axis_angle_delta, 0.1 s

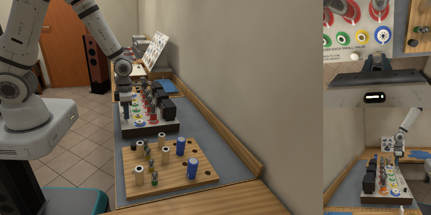R 431 96 105, 0 0 -100, 26 -97 0, 26. Base. Camera 589 -606 532, 0 88 -48, 100 2 3

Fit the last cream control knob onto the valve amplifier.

position: 0.0 0.0 -0.1; gripper: 0.0
base: 0.0 0.0 0.0
